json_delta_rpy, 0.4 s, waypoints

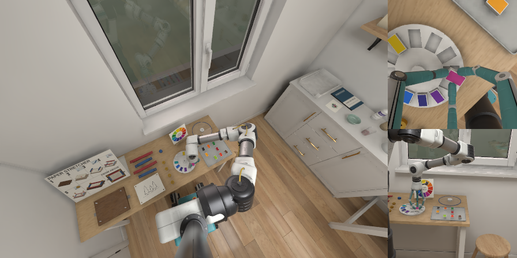R 336 -117 802, 0 0 -100, -95 -30 0, 19, tips 0 -14 198, 14 8 199, -15 8 199. Base. Camera 37 -30 1995, 44 -15 -89, -33 -94 0

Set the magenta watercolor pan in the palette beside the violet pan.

{"arm": {"position": {"x": -13.5, "y": 34.3, "z": -12.0}, "rotation": {"roll": 0.1, "pitch": 0.0, "yaw": 0.6}, "grip": 0.02, "thumb": {"thumb_x": 0.0, "thumb_y": 8.0, "thumb_z": -2.0}, "index": {"index_x": -18.1, "index_y": -8.2, "index_z": -6.6}, "middle": {"middle_x": 17.5, "middle_y": -8.0, "middle_z": -6.4}}, "base": {"forward": 0.0, "left": -0.1, "turn_left": 0.0}}
